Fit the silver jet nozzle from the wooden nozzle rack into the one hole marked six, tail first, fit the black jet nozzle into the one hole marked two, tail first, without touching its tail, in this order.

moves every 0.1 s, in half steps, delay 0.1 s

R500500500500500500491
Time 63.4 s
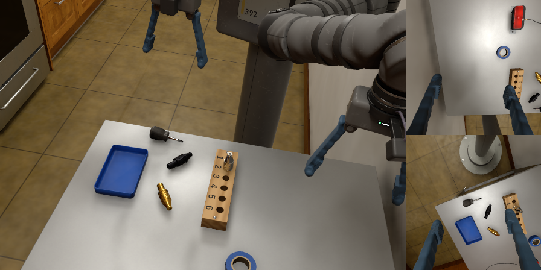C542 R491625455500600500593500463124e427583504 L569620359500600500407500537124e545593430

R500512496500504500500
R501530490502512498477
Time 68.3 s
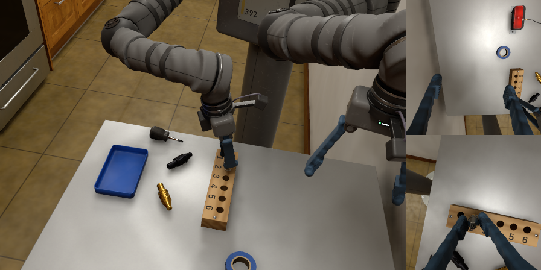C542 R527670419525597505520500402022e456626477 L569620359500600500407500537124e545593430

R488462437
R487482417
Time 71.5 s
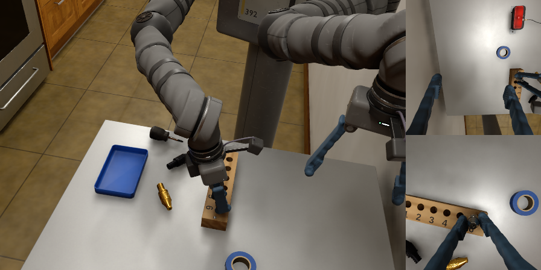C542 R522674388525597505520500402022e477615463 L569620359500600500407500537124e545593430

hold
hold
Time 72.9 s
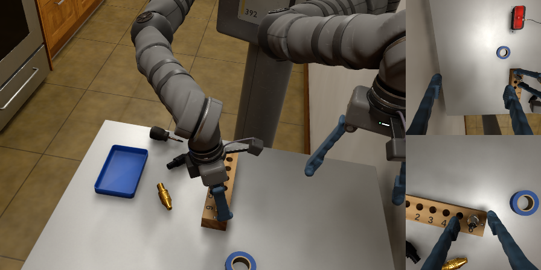C542 R521673388524597505521499402057e477615463 L569620359500600500407500537124e545593430

R473418541490480519500
R464428571490476521500
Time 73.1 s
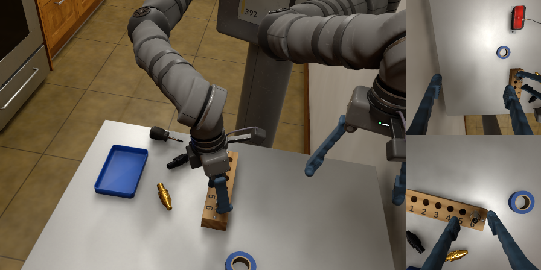C542 R520667389520598503526498403057e475613463 L569620359500600500407500537124e545593430

R459444598490474523500
R454468619490474525500
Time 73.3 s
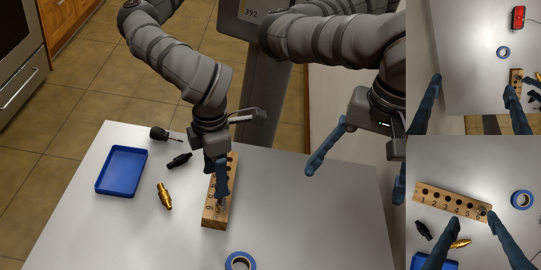C542 R518662393515599501530496405057e469609465 L569620359500600500407500537124e545593430

R453490627490474525500e399492559
R453508629490474525500e407500562
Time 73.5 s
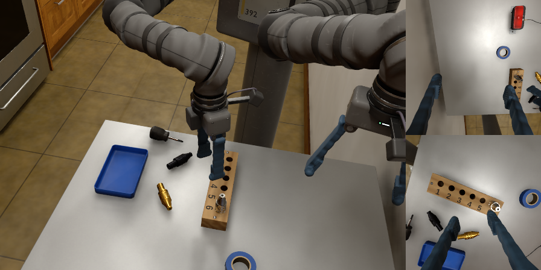C542 R514658404507600498539495408057e461607469 L569620359500600500407500537124e545593430

R453526627492474523500e417506562
R455542621492474525500e427510559
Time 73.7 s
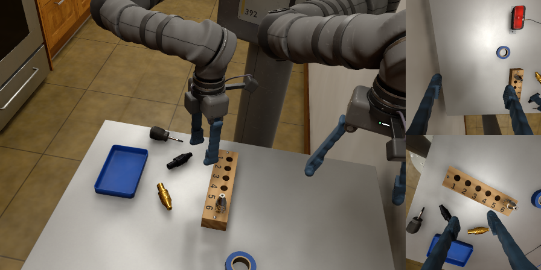C542 R511658412502600495544495411057e452607474 L569620359500600500407500537124e545593430

R457556608492474525500e441510553
R465560581492474525500e459500538
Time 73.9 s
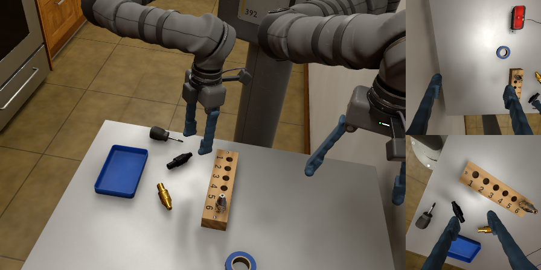C542 R506662424494599491553496415057e446608479 L569620359500600500407500537124e545593430

R475556554492474523500e476486522
R482542528494478519500e491476507
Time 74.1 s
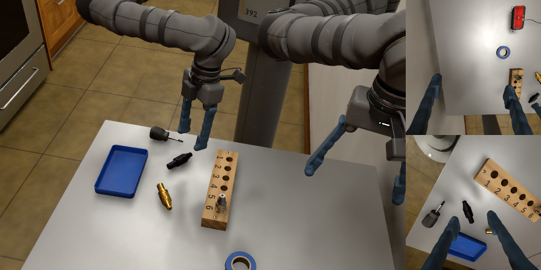C542 R503667431488598488559497419057e442608483 L569620359500600500407500537124e545593430

R489530511493482515500e500476498
R494518503497490510500
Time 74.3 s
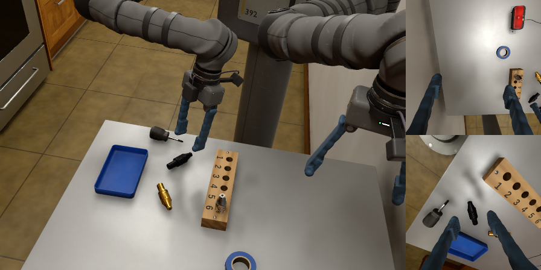C542 R502671433483597485564499423057e441607484 L569620359500600500407500537124e545593430

hold
hold
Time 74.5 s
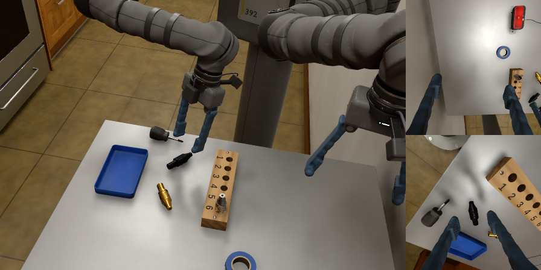C542 R501672433481597483566500425057e441605484 L569620359500600500407500537124e545593430

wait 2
R498510498
R493522495
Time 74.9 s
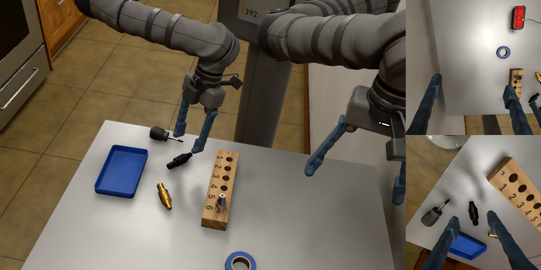C542 R501672433480597483566500425057e441604484 L569620359500600500407500537124e545593430

R489538493e496512504
R489546491e496508504
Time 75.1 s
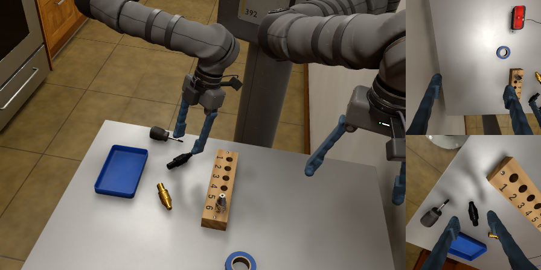C542 R501673433480597483566500425057e441605484 L569620359500600500407500537124e545593430

R489550491e496512504
R489548491498498498500e497518506
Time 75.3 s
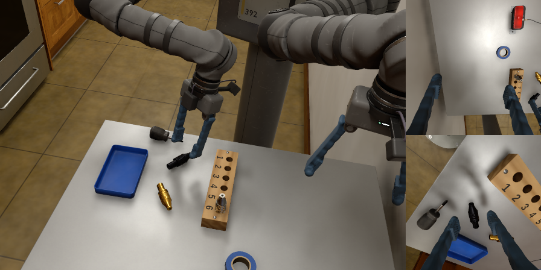C542 R500677432480597483566501425057e441606484 L569620359500600500407500537124e545593430

R491544493
R493536495
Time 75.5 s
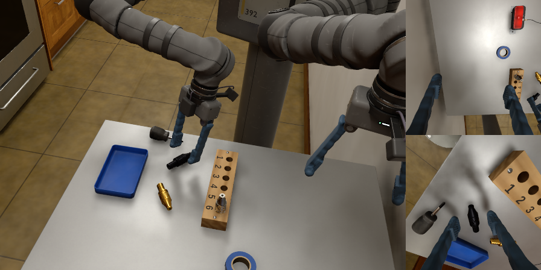C542 R499681431481597483566500425057e441607484 L569620359500600500407500537124e545593430

R496522496500500500500
hold
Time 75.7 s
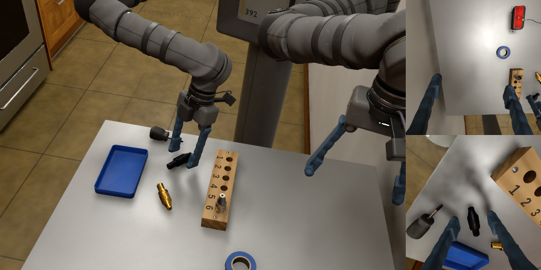C542 R499684431481597483567500426057e440609485 L569620359500600500407500537124e545593430

hold
R500500500500500500460
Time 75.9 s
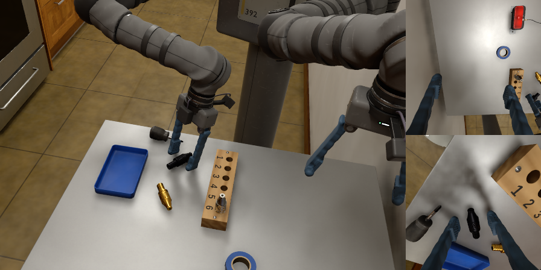C542 R498685430481597483567500426057e441610485 L569620359500600500407500537124e545593430

R500500500500500500460
R500500500500500500460
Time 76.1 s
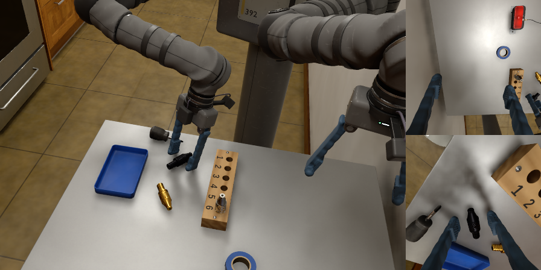C542 R498686430481597483567500425057e441610485 L569620359500600500407500537124e545593430

R500500500500500500460
R500500500500500500470
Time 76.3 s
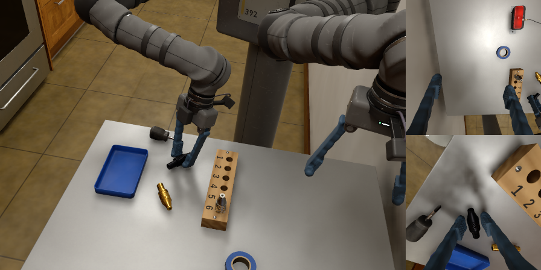C542 R498686430481597483567500425023e441610485 L569620359500600500407500537124e545593430

hold
hold
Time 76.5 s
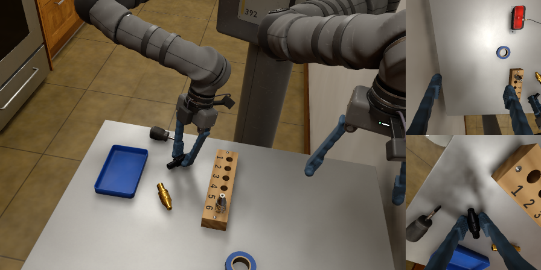C542 R498686430481597483567500425022e441610485 L569620359500600500407500537124e545593430

hold
R502482500503502492500
R504464500509504485500
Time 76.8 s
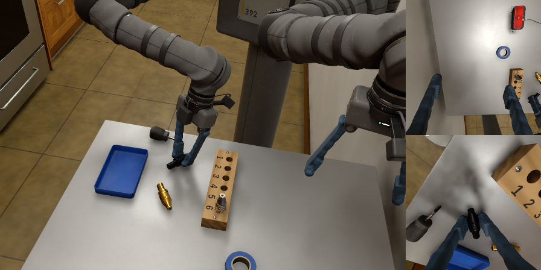C542 R498686430481597483567500425022e441610485 L569620359500600500407500537124e545593430

R510450497514508475500
R516448497517510466500
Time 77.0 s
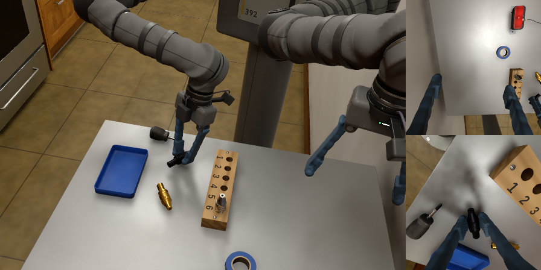C542 R499682430485598485566499425022e440609486 L569620359500600500407500537124e545593430

R524456494519512460500
R529466491520512458500
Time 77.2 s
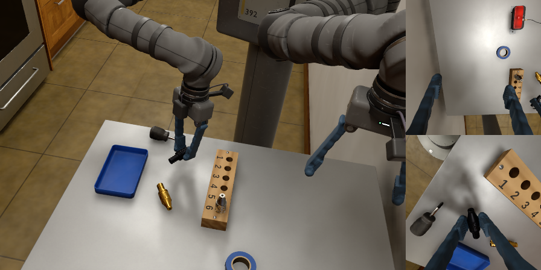C542 R500678430494599490563496423022e438608487 L569620359500600500407500537124e545593430

R533474489522512458500
R535480489522512456500
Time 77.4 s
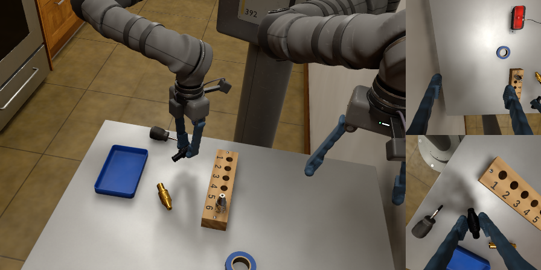C542 R502676429506600496560494420022e437610488 L569620359500600500407500537124e545593430

R537480487522512456500
R537482489520512456500e507548505
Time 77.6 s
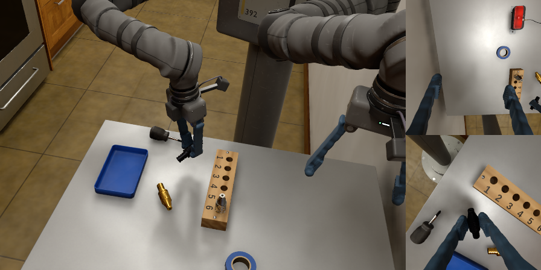C542 R505674428517598502556492418022e438612488 L569620359500600500407500537124e545593430

R537482487520512456500
R535482487520512456500
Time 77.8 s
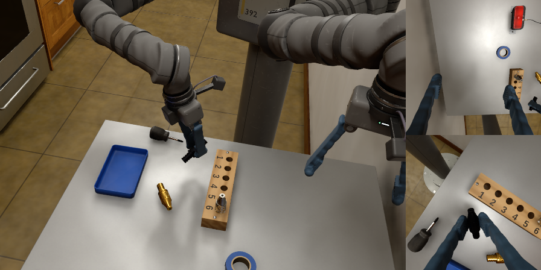C542 R508673428527596506553491416022e438615489 L569620359500600500407500537124e545593430

R535482487522512456500
R535480487522514456500
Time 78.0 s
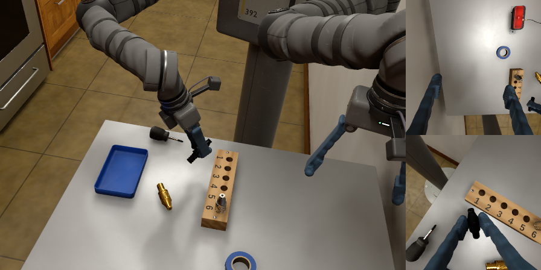C542 R511671427538592510549489414022e439619489 L569620359500600500407500537124e545593430

R535480487522514456500
R535480487522514456500
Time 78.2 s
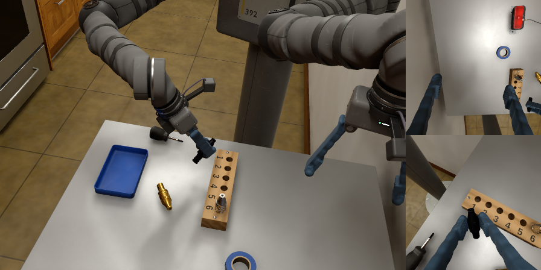C542 R514669425552584516544489411022e440622489 L569620359500600500407500537124e545593430

R535480487522512456500
R535480487522512456500
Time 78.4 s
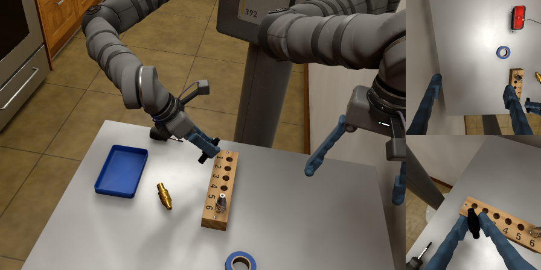C542 R517668424563576518539490408022e442626488 L569620359500600500407500537124e545593430

R535480485520512456500
R535480485522514458500
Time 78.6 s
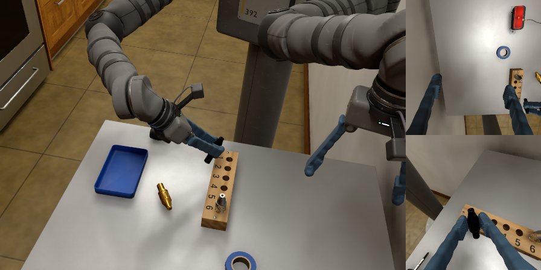C542 R520666423572566521535491407022e444629488 L569620359500600500407500537124e545593430

R533480485522514458500
R533482487522512458500
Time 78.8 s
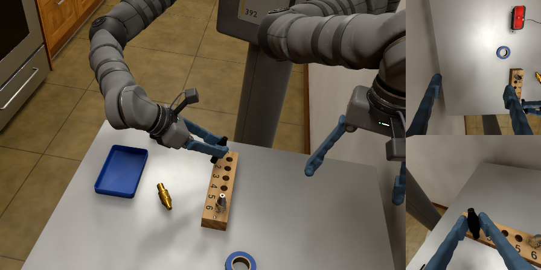C542 R522664422580556522530493405022e446633488 L569620359500600500407500537124e545593430

R527492488520512458500
R523502490517512462500
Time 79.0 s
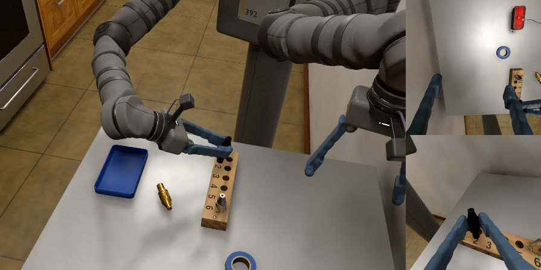C542 R524663421585548522527495404022e448636488 L569620359500600500407500537124e545593430

R515514493515510469500
R510520495510508477500
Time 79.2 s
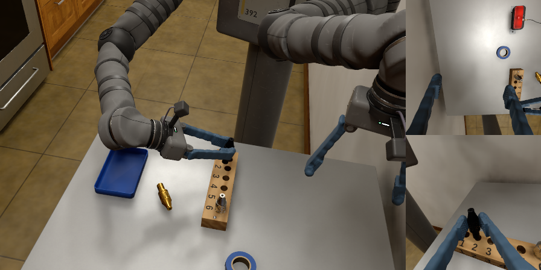C542 R526663420591537521524497403022e451640488 L569620359500600500407500537124e545593430

R504518498507504485500
hold
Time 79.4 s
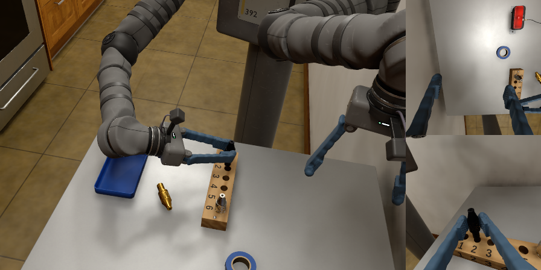C542 R527665420594527520521499402022e452643489 L569620359500600500407500537124e545593430

hold
hold
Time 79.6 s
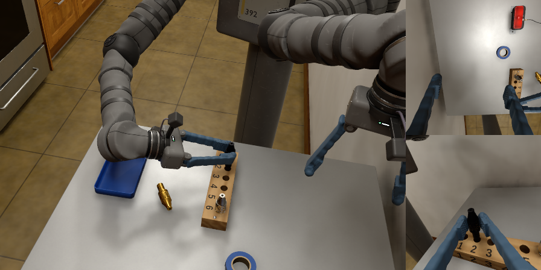C542 R528666420595525520521500402022e453645489 L569620359500600500407500537124e545593430

hold
R500502500
R500506500
R500510500500500502500
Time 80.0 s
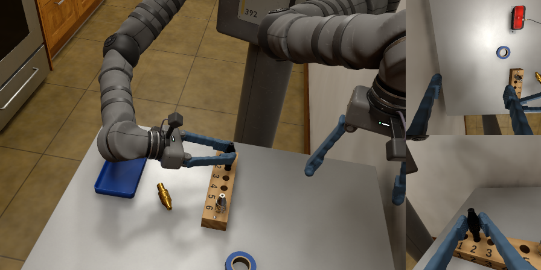C542 R528666420595525520521500402022e453645489 L569620359500600500407500537124e545593430

R500514500
R500514500
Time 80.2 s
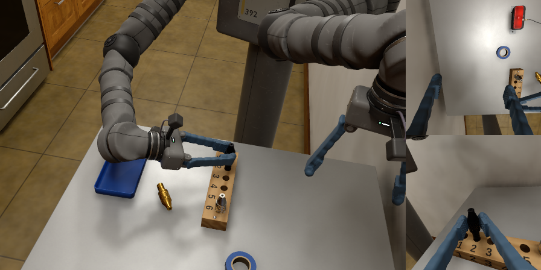C542 R528667420595526520521500402022e453645489 L569620359500600500407500537124e545593430

R500516500
R500514500
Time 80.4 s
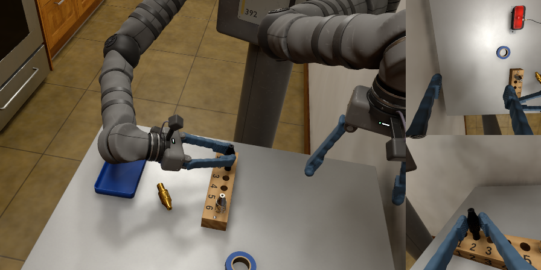C542 R528668420594526520521500402022e454645489 L569620359500600500407500537124e545593430

R500514500
R500514500
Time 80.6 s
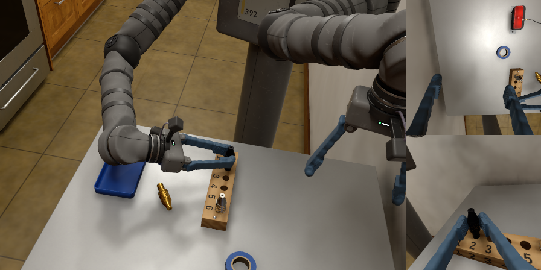C542 R528669420594526520521500402022e454645489 L569620359500600500407500537124e545593430

R500516500
R500516500
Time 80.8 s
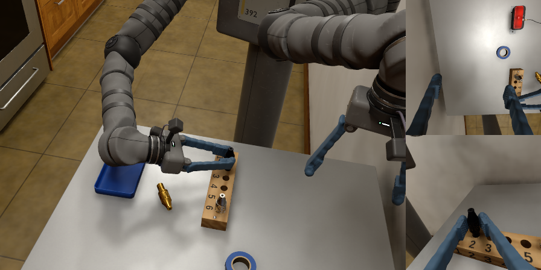C542 R528670420594526520521500402022e454646489 L569620359500600500407500537124e545593430

R500514500
R500514500
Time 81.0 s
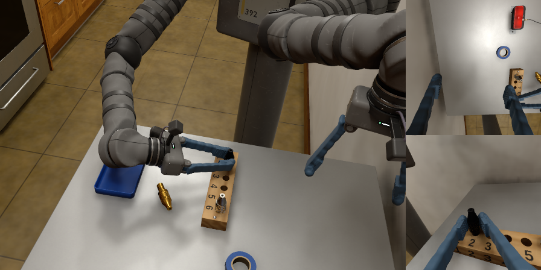C542 R528671420594526520521500402022e455646489 L569620359500600500407500537124e545593430

R500514500
R500514500
